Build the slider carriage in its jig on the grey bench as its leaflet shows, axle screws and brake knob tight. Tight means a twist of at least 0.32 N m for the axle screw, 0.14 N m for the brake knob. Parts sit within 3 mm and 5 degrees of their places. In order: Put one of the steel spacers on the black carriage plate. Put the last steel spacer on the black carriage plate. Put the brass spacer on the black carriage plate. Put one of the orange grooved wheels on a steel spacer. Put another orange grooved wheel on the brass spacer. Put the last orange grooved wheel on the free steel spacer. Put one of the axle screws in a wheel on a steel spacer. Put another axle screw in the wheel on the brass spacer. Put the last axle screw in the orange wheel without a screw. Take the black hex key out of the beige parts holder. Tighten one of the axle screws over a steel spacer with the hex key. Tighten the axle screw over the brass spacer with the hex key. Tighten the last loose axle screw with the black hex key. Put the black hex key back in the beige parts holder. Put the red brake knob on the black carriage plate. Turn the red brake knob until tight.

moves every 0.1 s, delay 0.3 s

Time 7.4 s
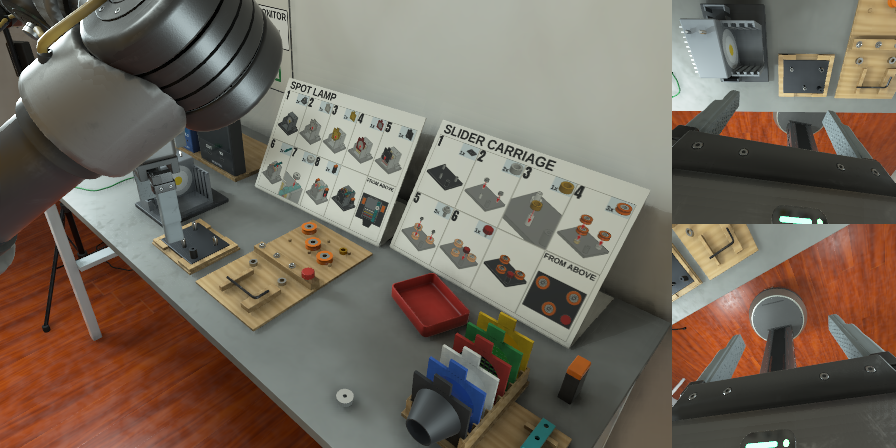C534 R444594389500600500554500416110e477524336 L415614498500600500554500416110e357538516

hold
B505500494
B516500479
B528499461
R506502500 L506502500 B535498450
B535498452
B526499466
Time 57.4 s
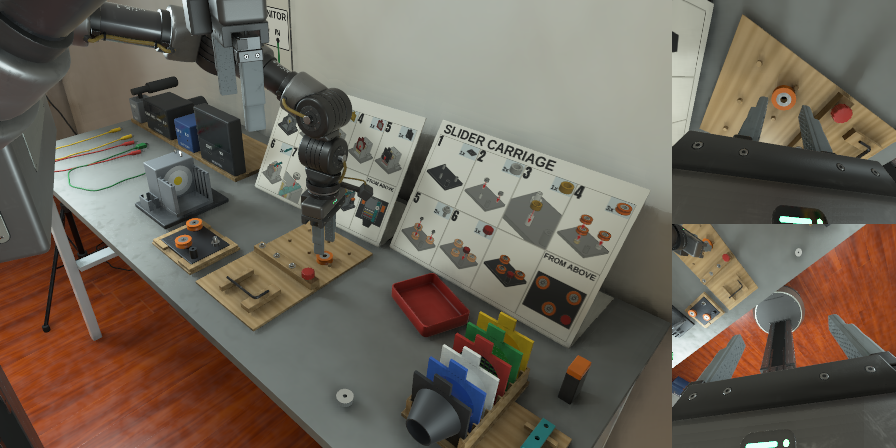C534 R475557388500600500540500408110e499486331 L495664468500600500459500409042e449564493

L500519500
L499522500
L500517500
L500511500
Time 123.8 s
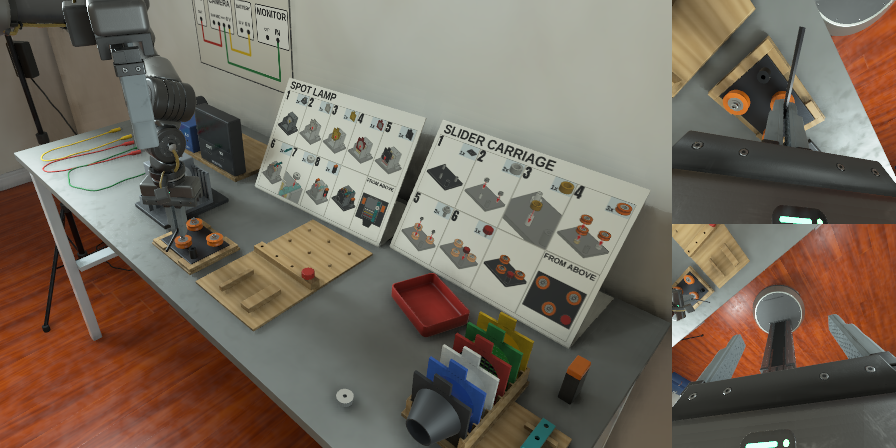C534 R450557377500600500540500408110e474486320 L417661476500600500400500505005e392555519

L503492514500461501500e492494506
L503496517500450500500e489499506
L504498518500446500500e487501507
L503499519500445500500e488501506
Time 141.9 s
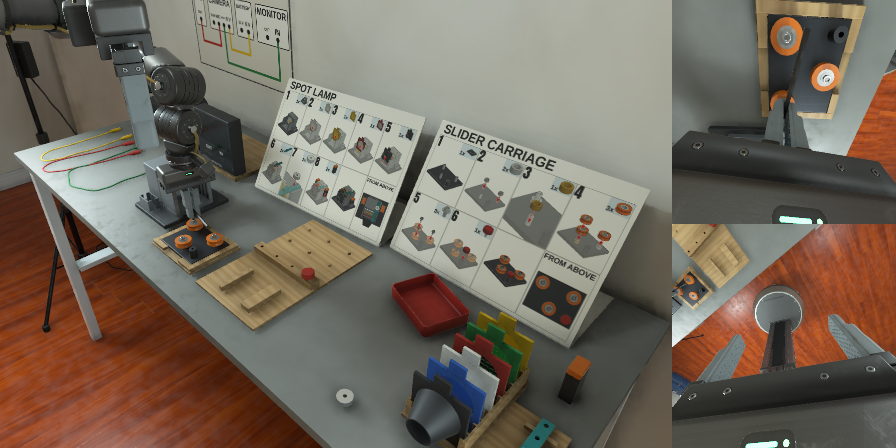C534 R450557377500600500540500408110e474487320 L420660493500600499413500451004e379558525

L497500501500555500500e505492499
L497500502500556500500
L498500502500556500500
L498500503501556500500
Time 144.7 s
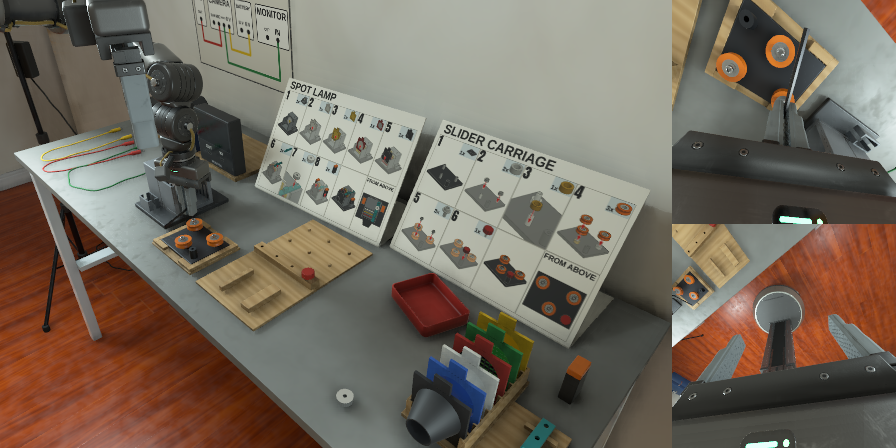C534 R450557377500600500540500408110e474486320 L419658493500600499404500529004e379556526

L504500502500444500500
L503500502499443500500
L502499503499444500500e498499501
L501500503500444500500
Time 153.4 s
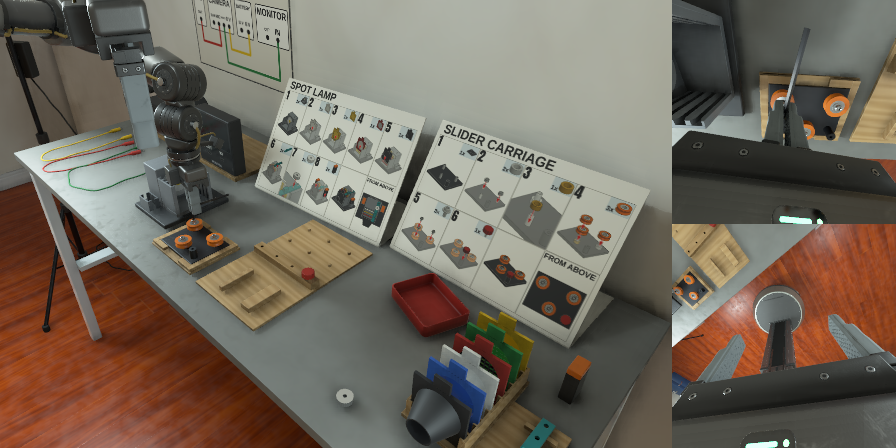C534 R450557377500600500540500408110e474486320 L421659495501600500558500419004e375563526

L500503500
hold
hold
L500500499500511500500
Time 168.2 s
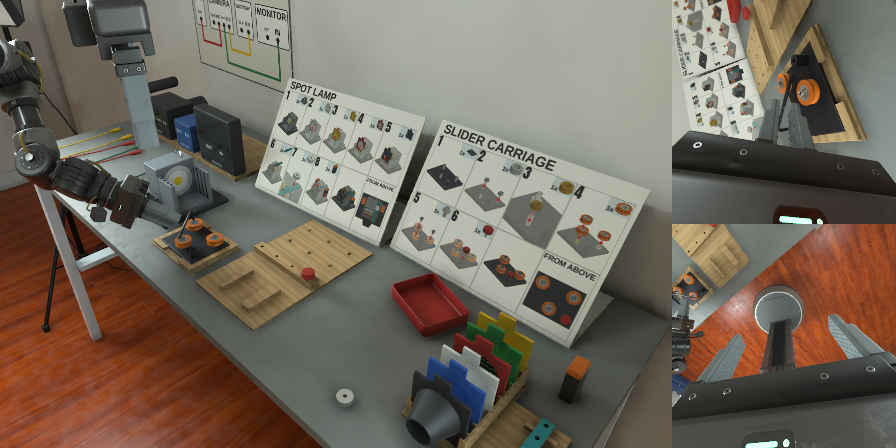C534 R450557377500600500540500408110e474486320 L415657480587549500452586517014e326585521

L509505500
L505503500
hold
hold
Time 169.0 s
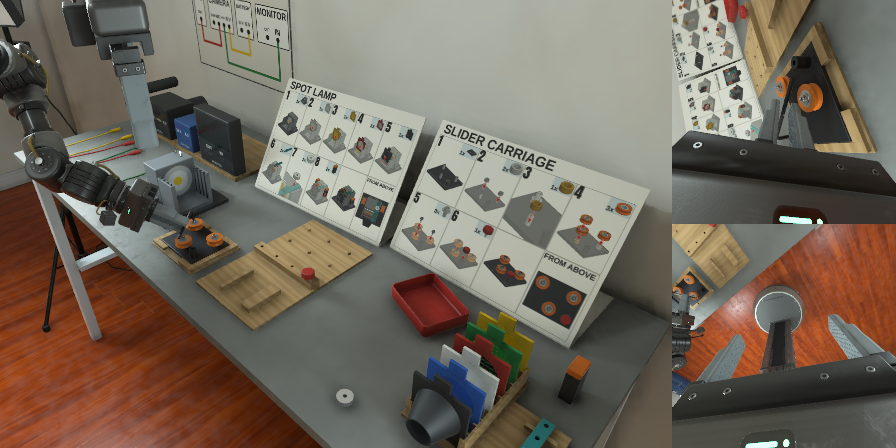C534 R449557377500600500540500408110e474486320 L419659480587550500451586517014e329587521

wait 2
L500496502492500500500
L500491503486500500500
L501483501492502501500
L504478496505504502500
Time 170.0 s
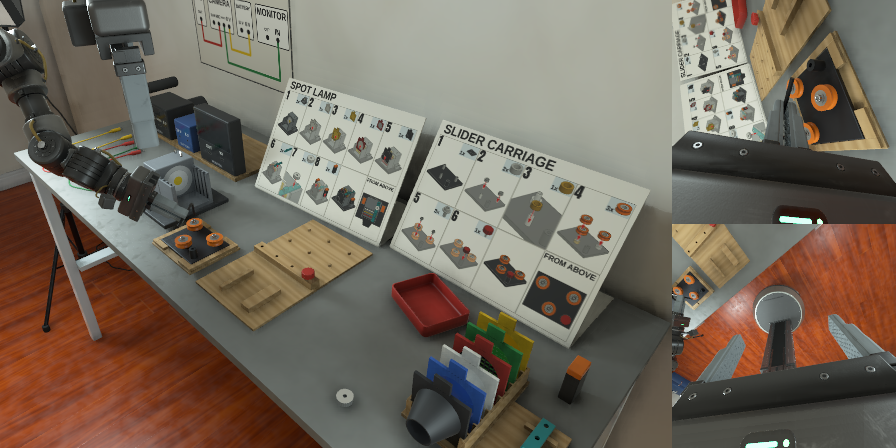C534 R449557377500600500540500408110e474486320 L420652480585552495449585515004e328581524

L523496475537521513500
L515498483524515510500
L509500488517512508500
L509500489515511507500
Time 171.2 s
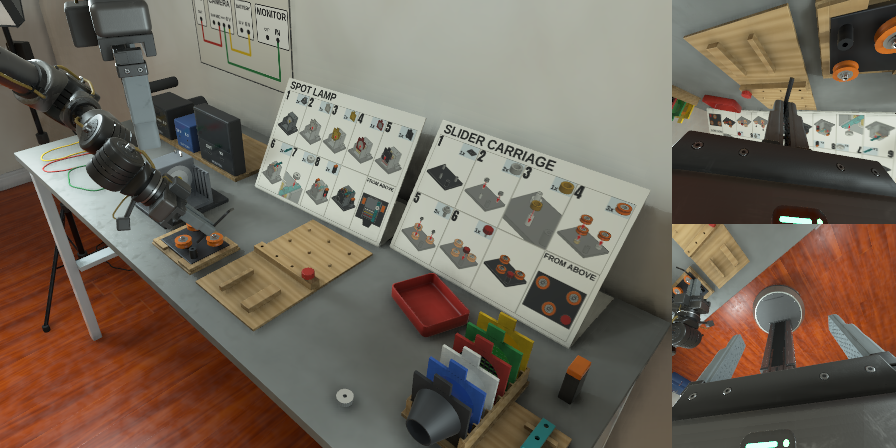C534 R450557377500600500540500408110e474486320 L439648459564575516475501597004e357599512

L504499498506504503500e490531453
L503500497506504503500e496523461
L503499497506504503500e501516469
L504499497505504503500
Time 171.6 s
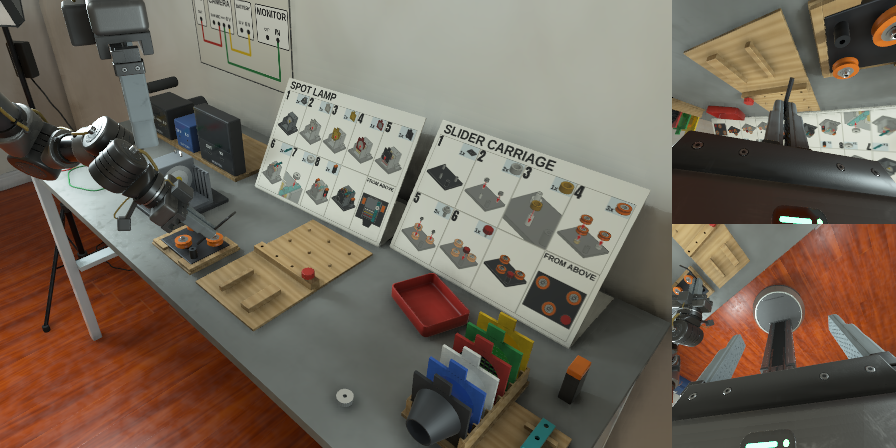C534 R450557377500600500540500408110e474486320 L440648458561577517481494598004e347619491

L504500496505504503500
L504501495505504503500
L504499495506505503500
L503500496505505503500
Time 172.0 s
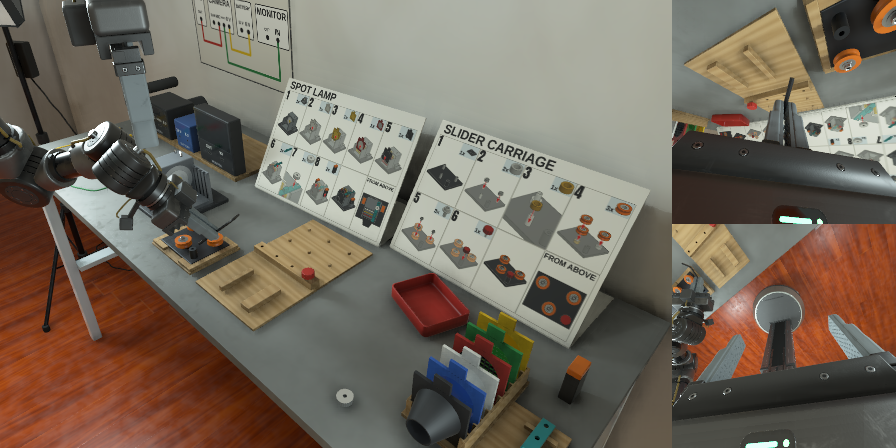C534 R449557377500600500540500408110e474486320 L441648457559578519487486598004e347627477

L503500496505504503500
L509503490512511509500
L519507478523524519500
L524513470530535527500
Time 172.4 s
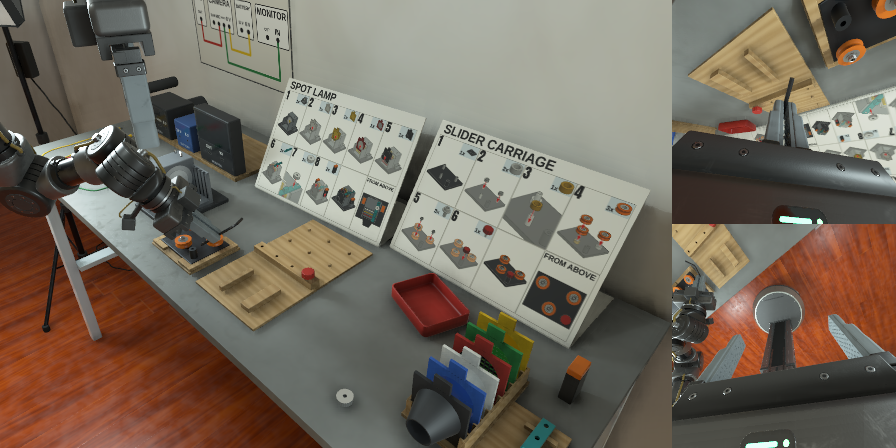C534 R450557377500600500540500408110e474486320 L443649455557579522494478597004e349629471

L525520470531539530500
L518529478523531524500
L509536489511516513500
L501535499
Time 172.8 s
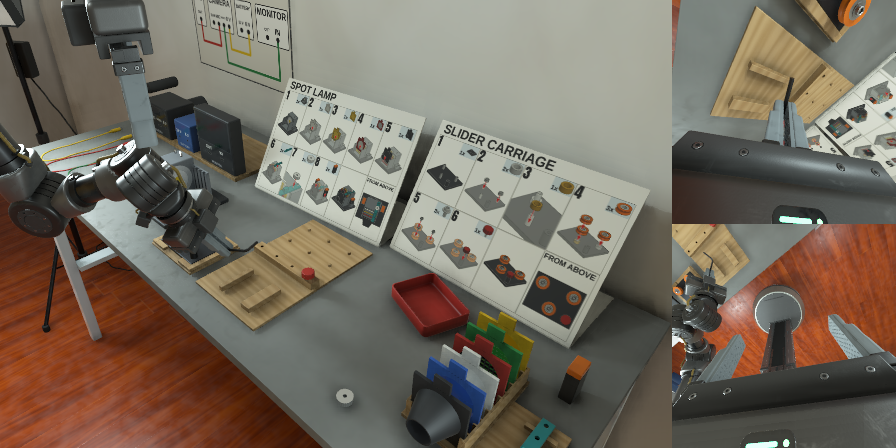C534 R450557377500600500540500408110e474486320 L450653446543585530538453580004e363631457

L498526502
L498515501
L500506499499500500500
L500501499
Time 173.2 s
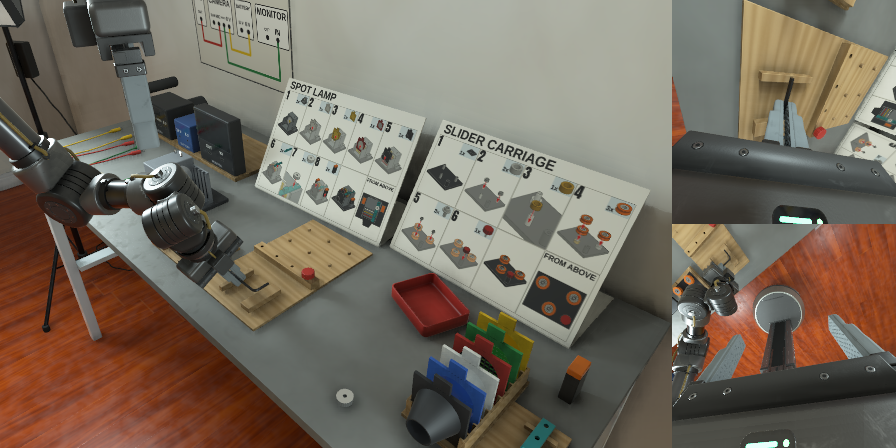C534 R450557377500600500540500408110e474486320 L454666442535586536561450561004e376626459

hold
hold
hold
hold
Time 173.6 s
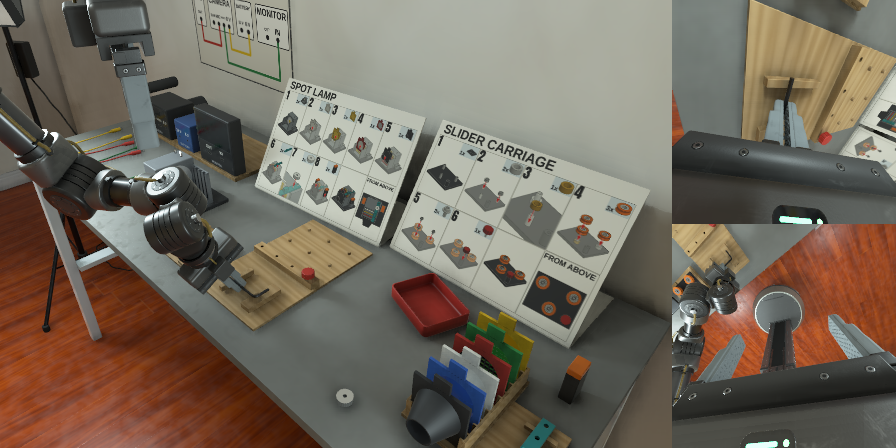C534 R450557377500600500540500408110e474486320 L454669442535587535562451561004e378625463

L500503500
L500505500500500501500
hold
L500501500500500500515
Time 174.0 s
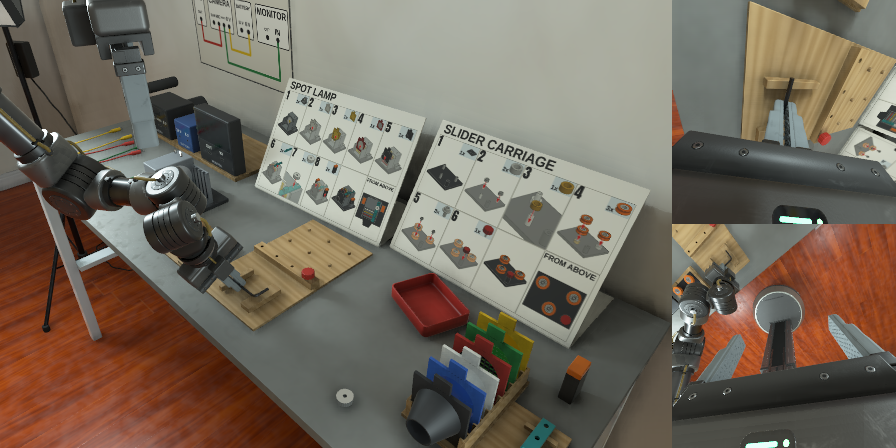C534 R450557377500600500540500408110e474486320 L454669442535587535561451562004e377625463

L500501500500500500506
hold
hold
hold
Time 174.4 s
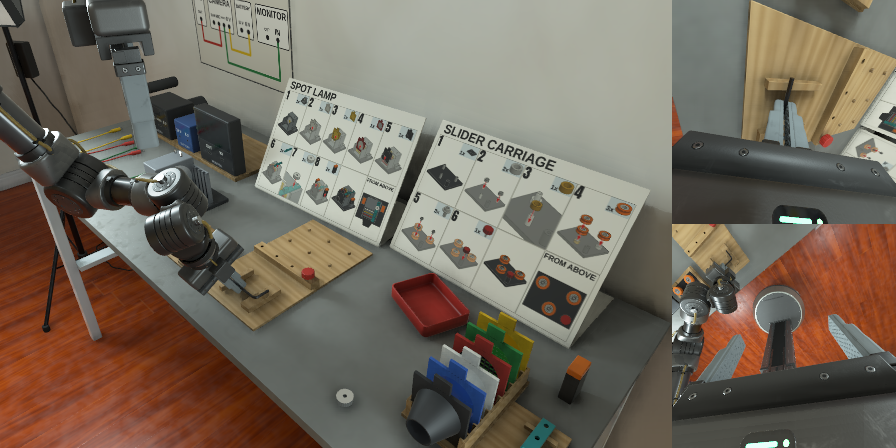C534 R450557377500600500540500408110e474486320 L454670442535587535561451562004e378624464

hold
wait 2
L498494497
L496488495
L497480496499498499500
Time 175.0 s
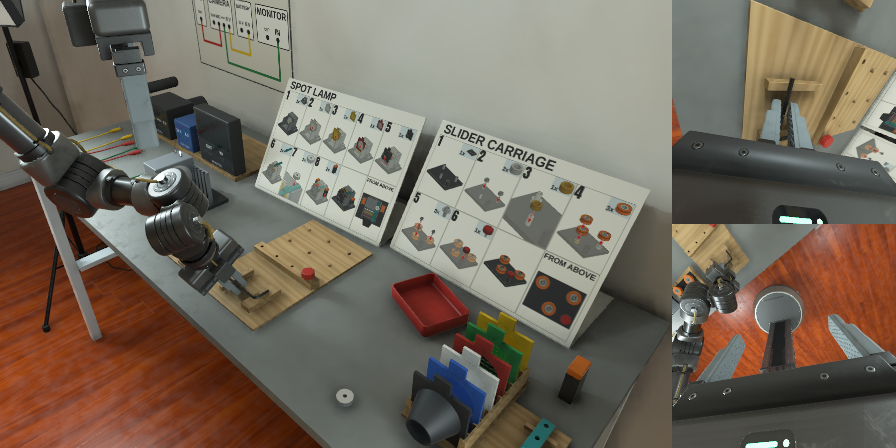C534 R450557377500600500540500408110e474486320 L454670442534587535562451562010e378624464

L500474499497493498500
L505476501490478494500
L509482502483462490500
L513487504479453488500
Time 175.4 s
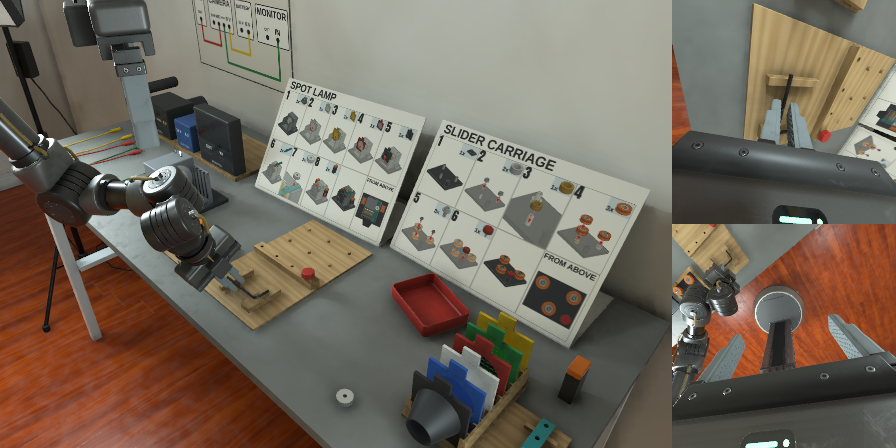C534 R450557377500600500540500408110e474486320 L453666441534587535561451562010e375627458

L516490504479452489528
L518493504481452490500
L518494504482452491500
L519495504483451491500
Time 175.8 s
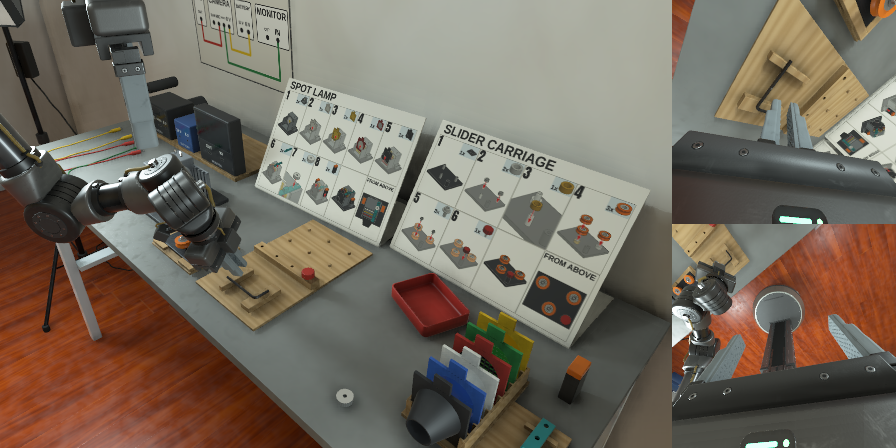C534 R450557377500600500540500408110e474486320 L456658442530590530520463591010e375628449

L519497504483450492500
L519498504484450493500
L518499503485450494500
L518499504487450495500
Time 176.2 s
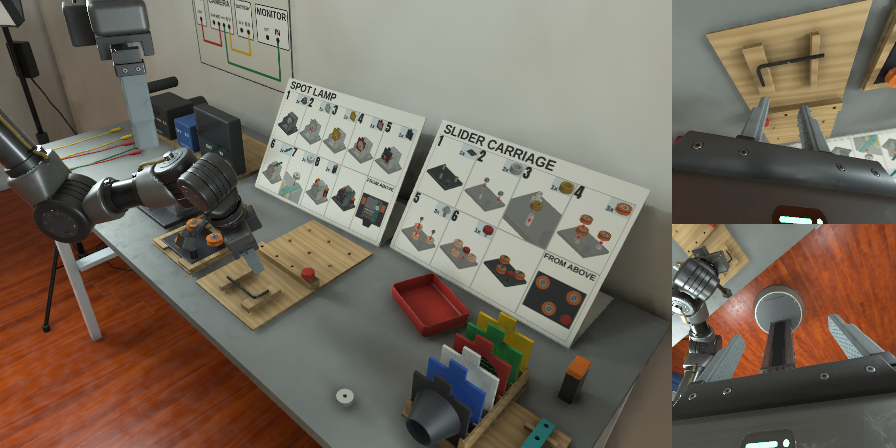C534 R450557377500600500540500408110e474486320 L463655444523594524452490587038e381626447

L519500504487449496500
L519501504488449497500
L519503504489449498500
L518504504490449498500
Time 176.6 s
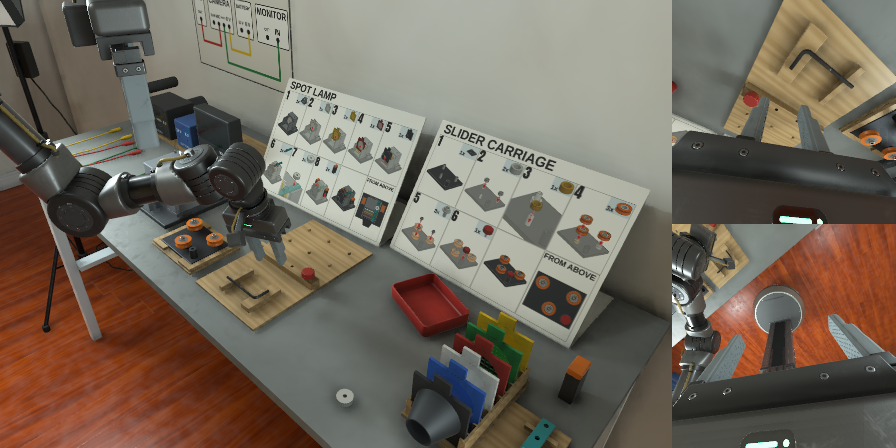C534 R450557377500600500540500408110e474486320 L471655445516597517406510533038e389622446

L518504503491448499500
L517506503492448500500
L517507503492448501500
L513510503494453502500
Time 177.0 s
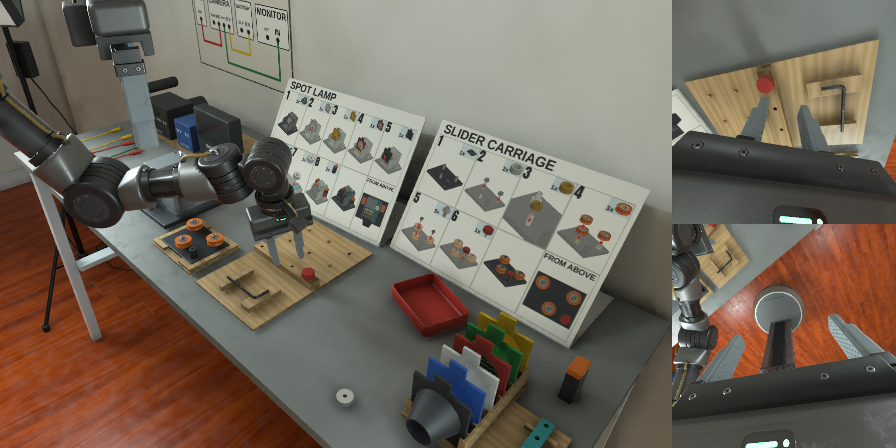C534 R450557377500600500540500408110e474486320 L479656447509599510410512459038e398617446

L510510502495460502500
L506510501497471502500
L503507500498483501500
L500504500500493500500
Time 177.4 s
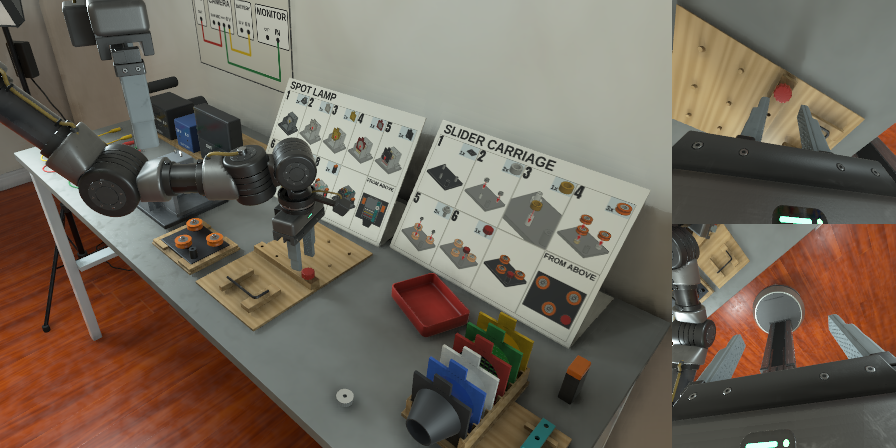C534 R450557377500600500540500408110e474486320 L486659448503600503460504408038e407609443

L500501500500498500500
hold
hold
hold
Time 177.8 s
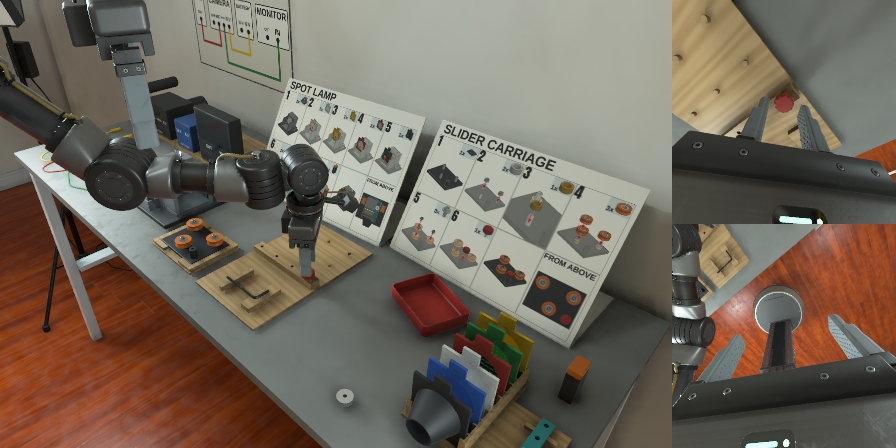C534 R450557377500600500540500408110e474486320 L488663449500600500489500401038e411606442

L499505500500493500500
L499510501500487500500
L500511500500489500500
L501509500
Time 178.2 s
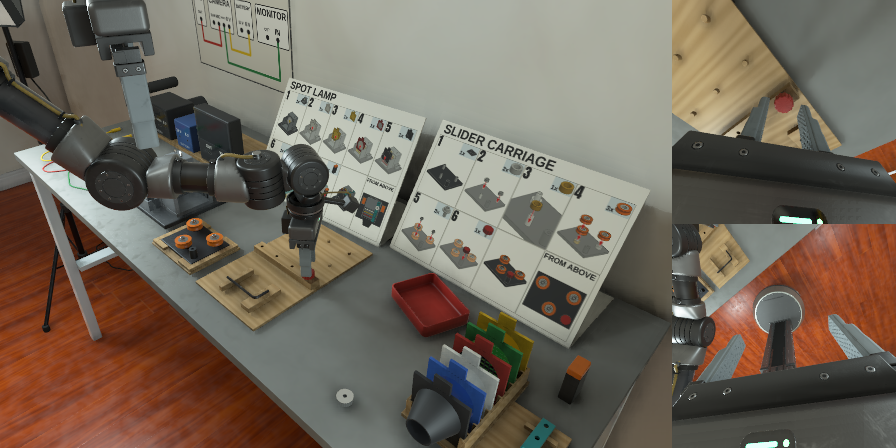C534 R450557377500600500540500408110e474486320 L488663449500600500489500401038e411606442

L500506500
L500503500
L500501500
hold
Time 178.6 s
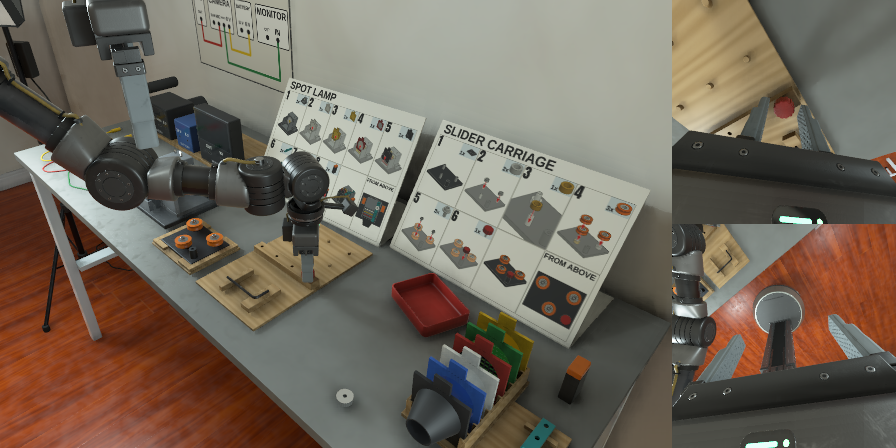C534 R450557377500600500540500408110e474486320 L488667449500600500502500400038e412605441

hold
L500500500500500500478
hold
hold
hold
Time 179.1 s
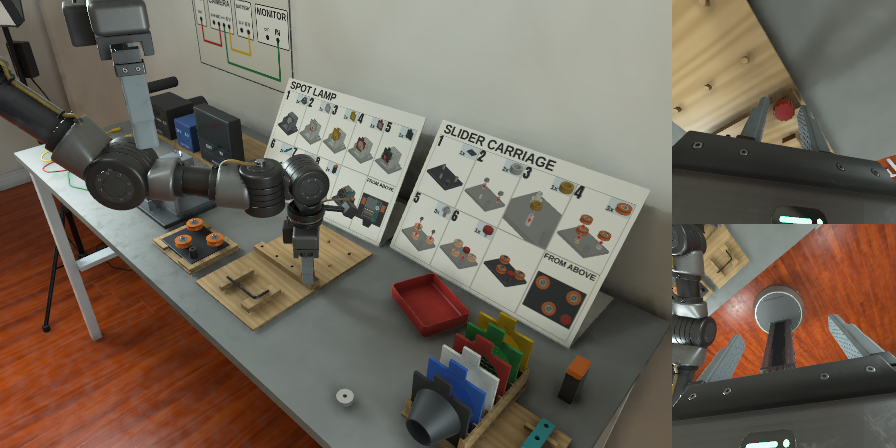C534 R450557377500600500540500408110e474486320 L488668449500600500502500400038e412605441

hold
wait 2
Le497503504
hold
L499500501e495505509
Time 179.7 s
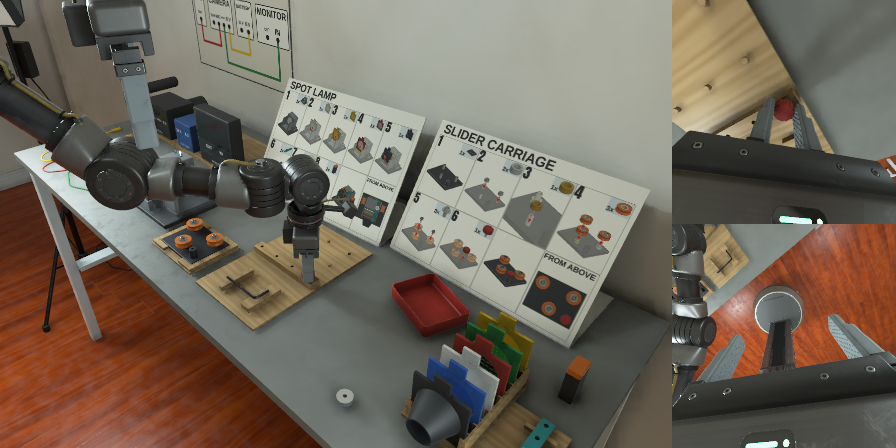C534 R450557377500600500540500408110e474486320 L488668449500600500502500400025e412605441

Le496504510
hold
Le501498508
Le503495510
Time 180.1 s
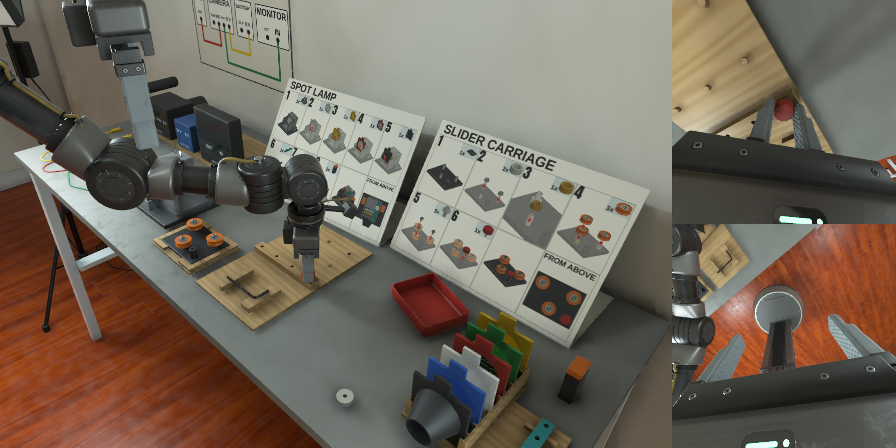C534 R450557377500600500540500408110e474486320 L488668449500600501502501400025e411606443

Le505494512
Le506492511
Le508490511
Le510486512
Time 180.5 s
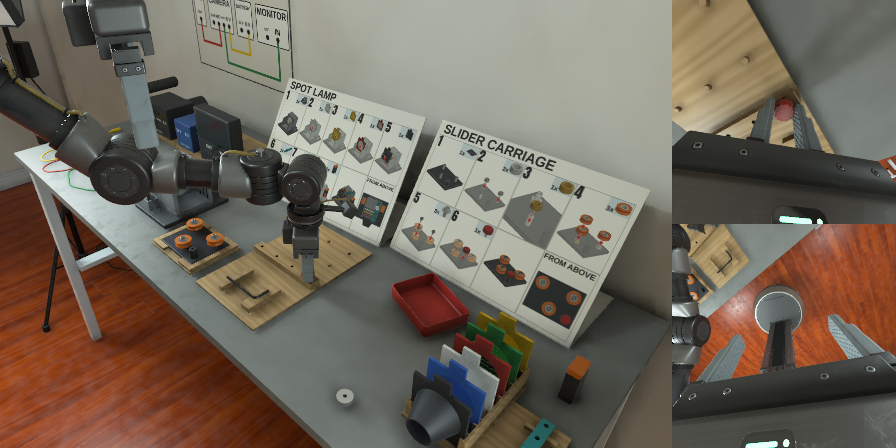C534 R450557377500600500540500408110e474486320 L488668449500600500502500400025e410606446

Le512484513
Le513482513
Le514479513
Le515477511
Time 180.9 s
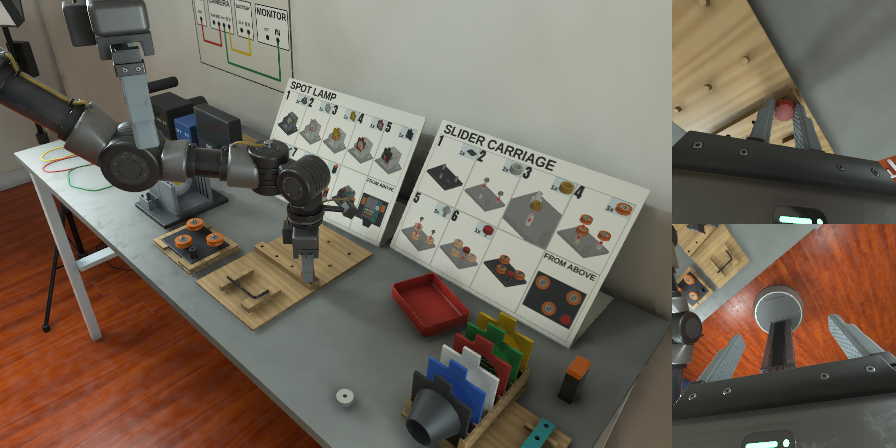C534 R450557377500600500540500408110e474486320 L488668449500600500502500400025e413602451

L500499500e516475509
Le515475506
Le515475503
Le515475499
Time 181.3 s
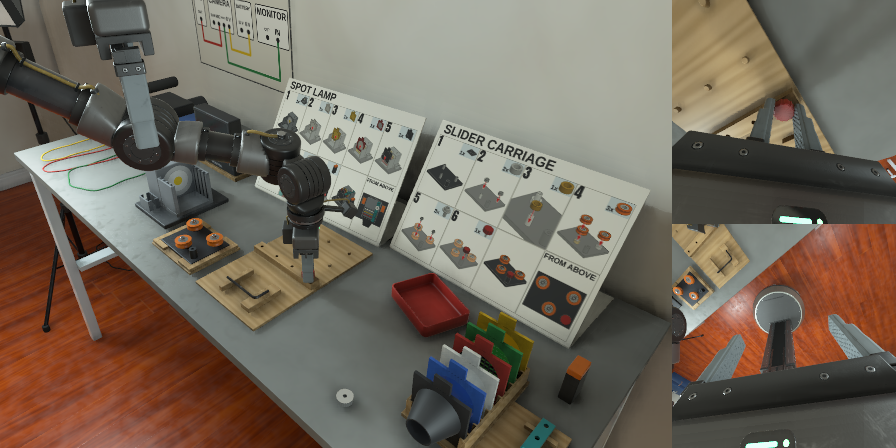C534 R450557377500600500540500408110e474486320 L488668449500600500502500400025e419594456

Le514476495
Le513477491
L500496500e509482493
L499489500e505489500
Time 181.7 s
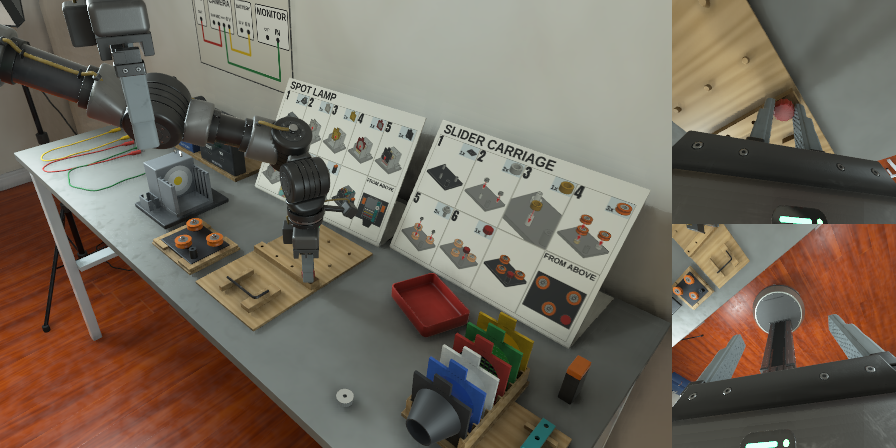C534 R450557377500600500540500408110e474487320 L488668449500600500502500400025e425584457

L498480500500504500500
L494471502500512500500
L492470504500516499500e496497525
L490481504500516500500e498490522
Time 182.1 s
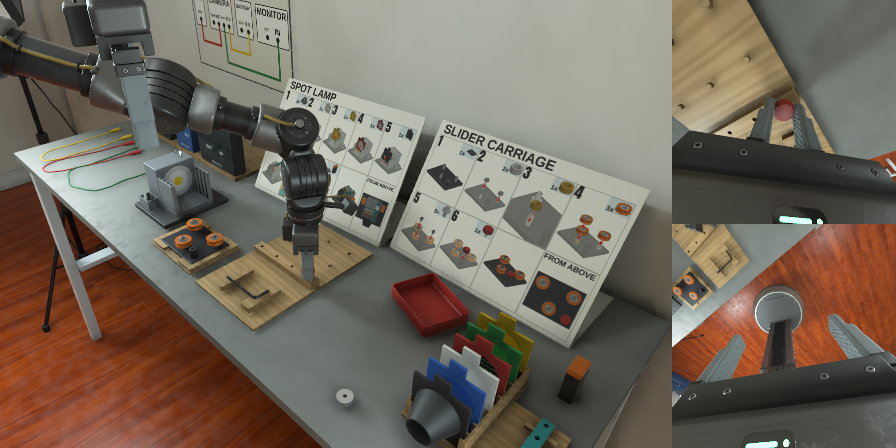C534 R450557377500600500540500408110e474486320 L487665449500600500501500400025e429577455

L489492504500514501500e500488518
L489496503500513501500e499490517
L490496502500513501500e497493516
L490496503500513501500e496494515
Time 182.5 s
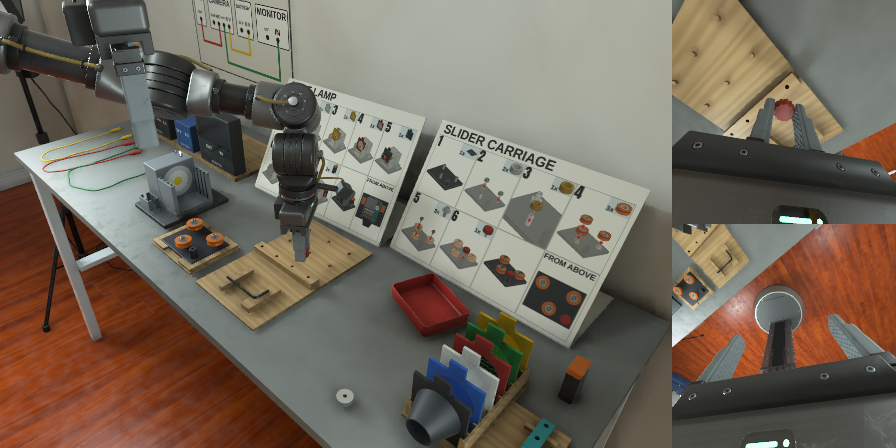C534 R449557377500600500540500408110e474487320 L484655450501600500480501402025e427576464

L490496503500513500500e497495515
L487495504499518500500e494493521
L478495507500530500500e491487531
L470494510500540500500e490478538
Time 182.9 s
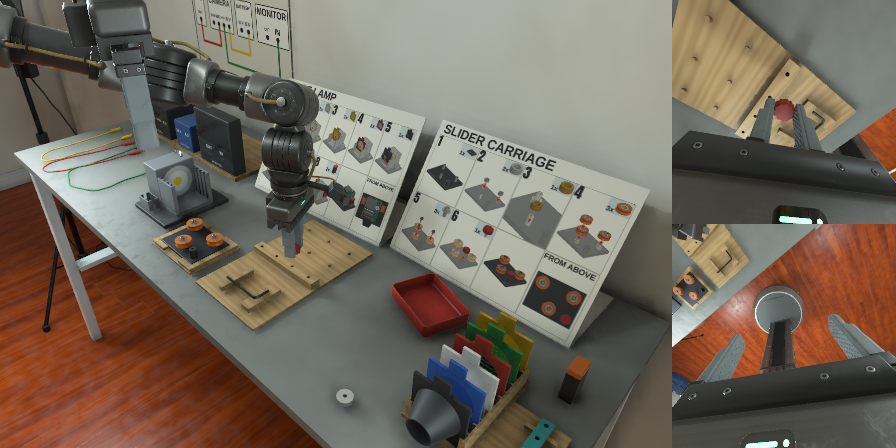C534 R450557377500600500540500408110e474487320 L480654451500600501463501407025e426572471

L465495511500545501500e489470538
L465496511500545501500e490466533
L465497511500545501500e489473528
L465499510499544501500e486484526
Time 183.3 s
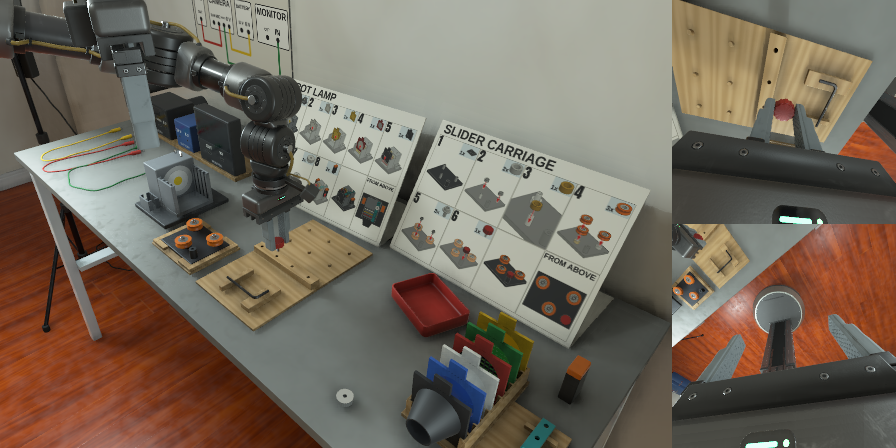C534 R450557377500600500540500408110e474486320 L471652454501600501426501433025e423567483

L466500510499545501500e484489525
L466501511500545500500e484491523
L466501511500544500500e484492521
L467502510500544500500
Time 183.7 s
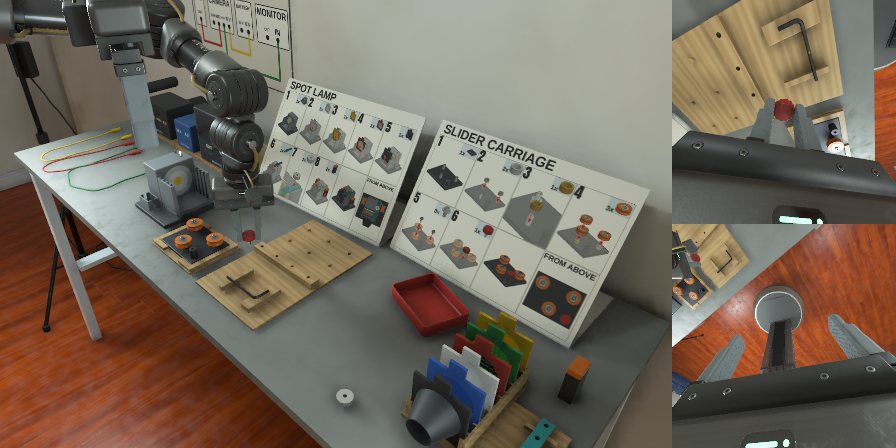C534 R450557377500600500540500408110e474486320 L456651458500600500400500490025e418557495

L467503510500544500500
L466506510500544500500e481502518
L467508511500544500500
L469510510500543501500
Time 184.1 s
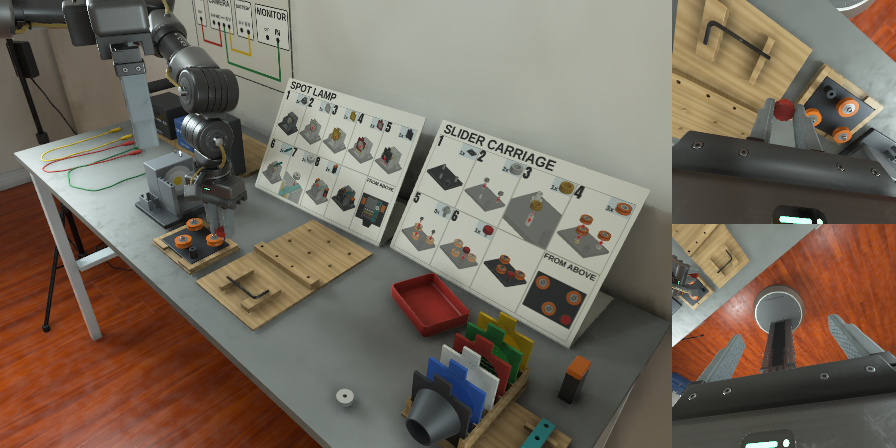C534 R450557377500600500540500408110e474486320 L442652463501600500415500552025e411553504

L474512508500539501500
L481513506500531500500
L489512503500520500500
L495509502500510500500
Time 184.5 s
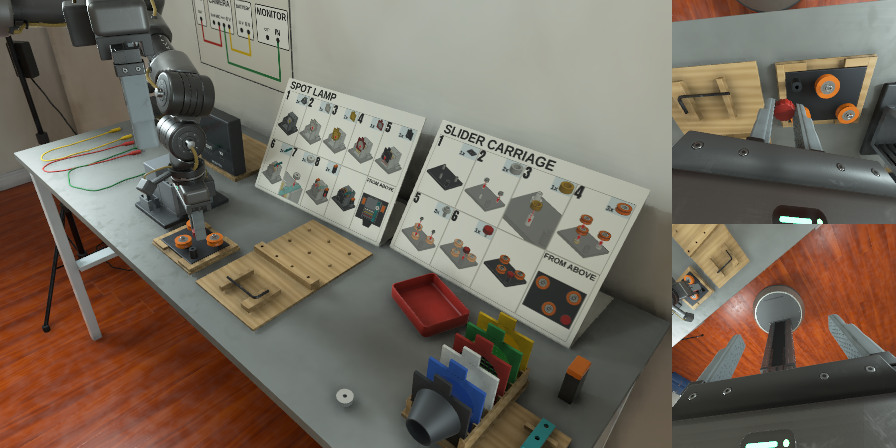C534 R449557377500600500540500408110e474486320 L429655467500600500460500592025e403554511

L499505500
L500502500
hold
hold
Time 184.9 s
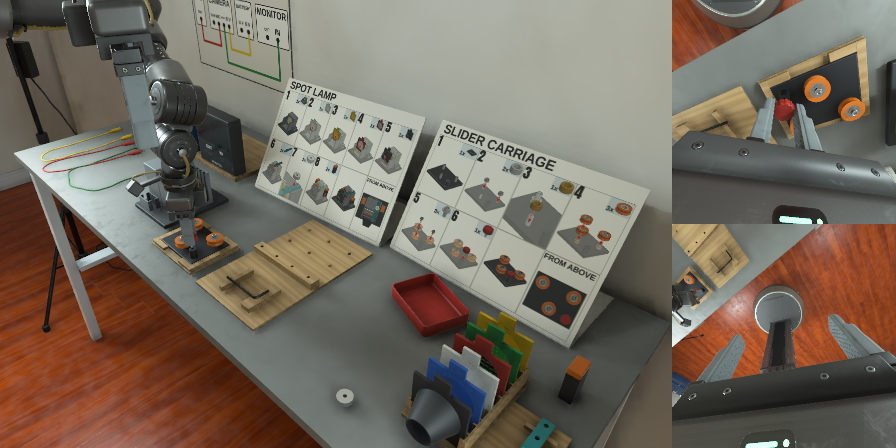C534 R450557377500600500540500408110e474486320 L424660468500600500485500599025e400557513

L500501500
L499503500
L499505500500501500500
L500505500
L500506500
L500506500
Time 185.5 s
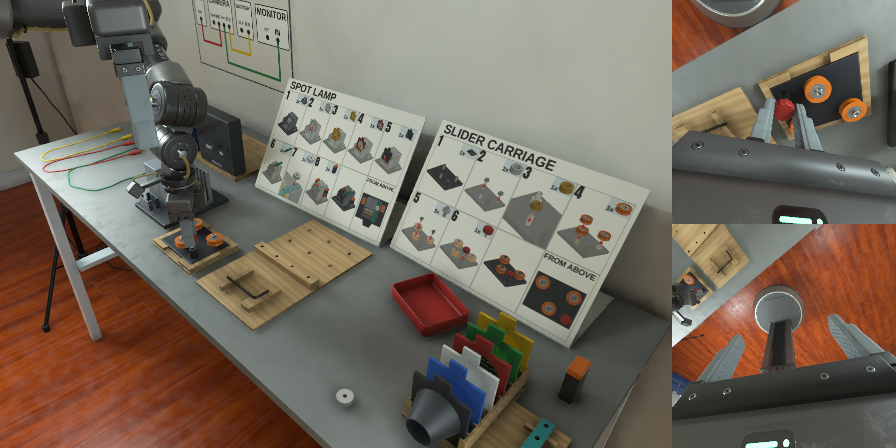C534 R450557377500600500540500408110e474486320 L424661468500600500485500599025e400557513

L500504500
L500502500
hold
hold
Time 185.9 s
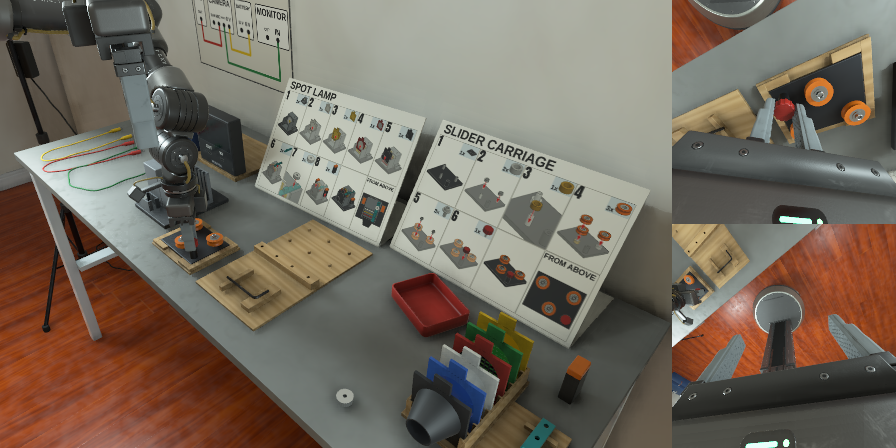C534 R450557377500600500540500408110e474486320 L424663468500600500486500599025e400559513

hold
L500501500500521500500
L500501500500542500500e506493497
L500501500500552500500
L500501500500552500500
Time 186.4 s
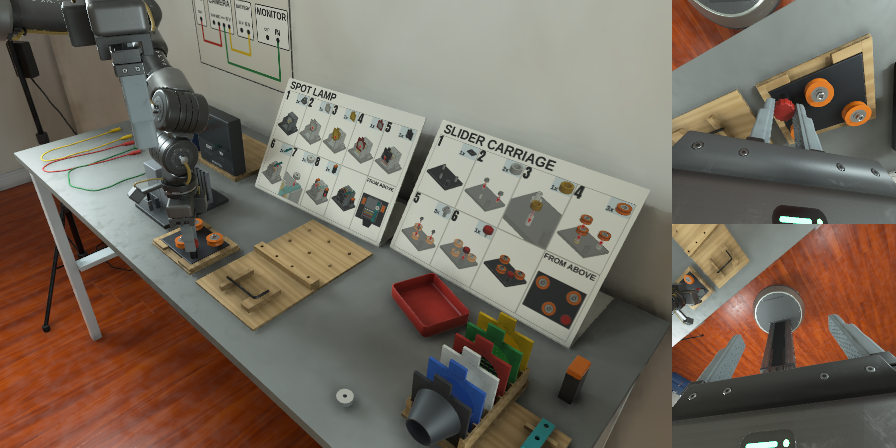C534 R450557377500600500540500408110e474486320 L424663468500600500486500599025e400559513

L500501500500553500500
L500501500500553500500e501500499
L500501500500554500500
L500501500500553500500
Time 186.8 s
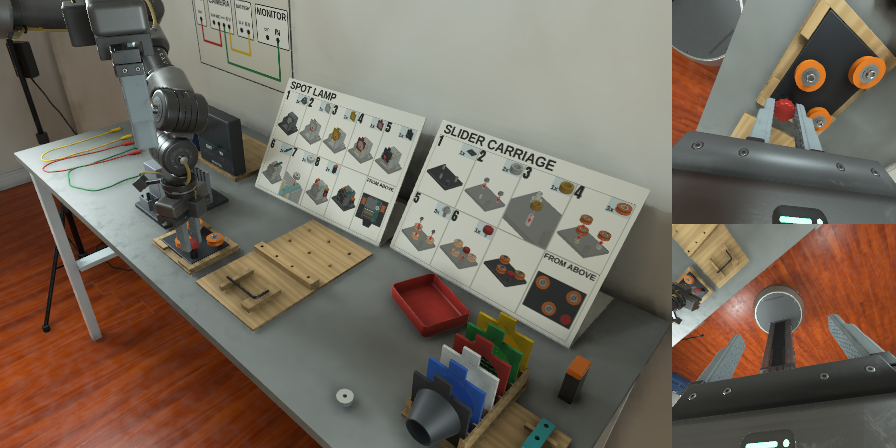C534 R450557377500600500540500408110e474486320 L424663468500600500549500587025e402556512

L500501500500554500500e499503500
L500501500500553500500
L500501500500554500500
L500501499500550500500
